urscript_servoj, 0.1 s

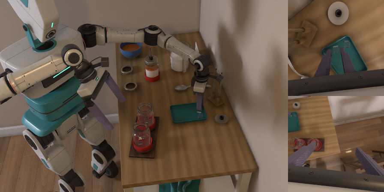R joints 127 26 -96 90 -73 80 -140, 517 -51 373, 38 18 -90, 43 -90 0, 128. L joints 80 48 -83 56 -96 86 -150, 568 436 53, 0 0 -100, 37 -93 0, 29. Torso joints 350. Base. Camera 1151 -548 1163, -52 53 -67, 76 64 -8
servoj([2.2142, 0.4513, -1.6802, 1.5764, -1.2720, 1.4028, -2.4375]) # right
rq_move(0) # right
servoj([1.3883, 0.8331, -1.4421, 0.9767, -1.6703, 1.5009, -2.6212]) # left
rq_move(198) # left
set_torso([0.350])
set_base([0.000, 0.000, 0.0000])

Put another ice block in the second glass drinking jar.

servoj([2.2146, 0.4520, -1.6801, 1.5775, -1.2720, 1.4028, -2.4371]) # right
servoj([1.3543, 0.8329, -1.4449, 0.9771, -1.6741, 1.4617, -2.6137]) # left
set_base([0.000, 0.000, 0.0001])
